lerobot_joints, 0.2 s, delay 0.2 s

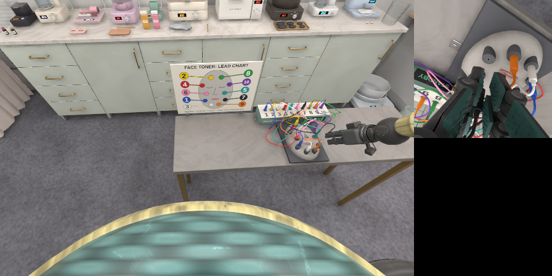R joints 145 51 -17 116 -54 6 -16, 625 -538 139, 51 18 -84, -32 95 0, 11. Torso joints 790. Base. Camera 124 1 810, 60 0 -80, 0 -100 0
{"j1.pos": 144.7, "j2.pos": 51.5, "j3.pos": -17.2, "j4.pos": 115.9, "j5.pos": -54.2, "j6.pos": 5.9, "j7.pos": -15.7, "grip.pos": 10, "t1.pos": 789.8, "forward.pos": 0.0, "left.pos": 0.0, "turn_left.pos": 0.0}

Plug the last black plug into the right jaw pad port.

{"j1.pos": 144.7, "j2.pos": 51.5, "j3.pos": -17.2, "j4.pos": 115.9, "j5.pos": -54.2, "j6.pos": 5.9, "j7.pos": -15.7, "grip.pos": 5, "t1.pos": 789.7, "forward.pos": 0.1, "left.pos": 0.0, "turn_left.pos": 0.0}
